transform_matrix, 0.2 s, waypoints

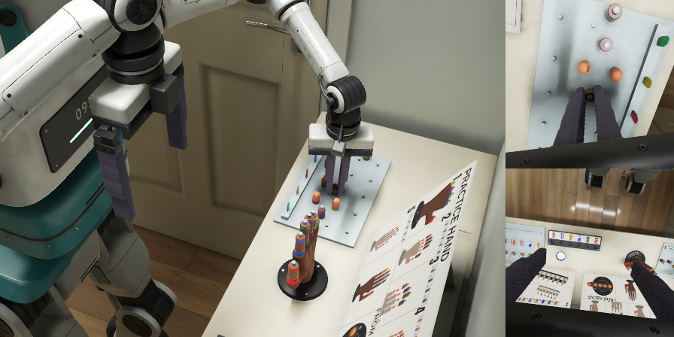R 360 -139 477, 0 0 -100, 0 100 0, 128. L 481 350 28, 0 0 -100, -93 -36 0, 14. Base. Camera 729 -650 1094, -29 65 -70, 92 40 -1
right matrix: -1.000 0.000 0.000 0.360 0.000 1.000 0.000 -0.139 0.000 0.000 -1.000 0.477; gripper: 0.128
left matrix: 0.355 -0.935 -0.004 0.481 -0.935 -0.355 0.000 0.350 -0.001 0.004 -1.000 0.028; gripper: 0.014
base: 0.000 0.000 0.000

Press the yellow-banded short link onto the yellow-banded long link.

left matrix: 0.351 -0.936 -0.003 0.481 -0.936 -0.351 -0.001 0.347 0.000 0.003 -1.000 0.054; gripper: 0.000
